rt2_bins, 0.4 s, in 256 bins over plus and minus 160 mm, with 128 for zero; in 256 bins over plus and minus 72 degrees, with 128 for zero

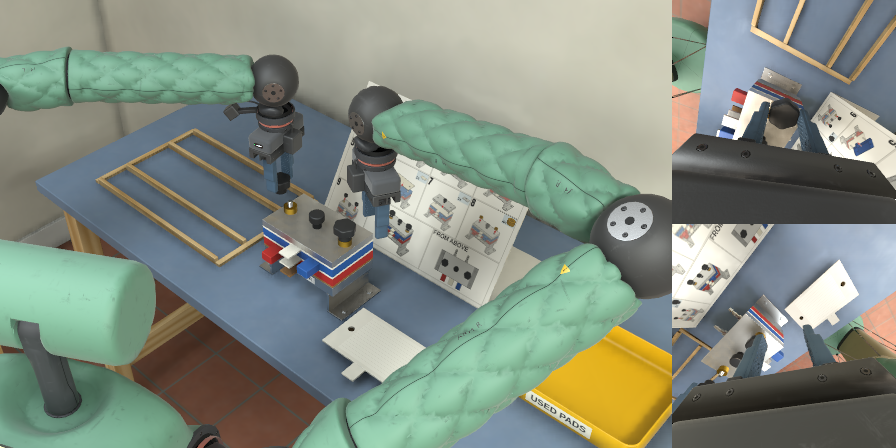R 643 -214 223, 0 0 -100, -81 -58 0, 52. L 749 3 189, 0 0 -100, 98 -22 0, 40. Camera -460 -528 1145, 73 26 -63, 32 -95 -1

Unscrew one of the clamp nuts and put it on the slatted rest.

0 149 172 108 128 128 128 134 154 166 83 127 128 99 189
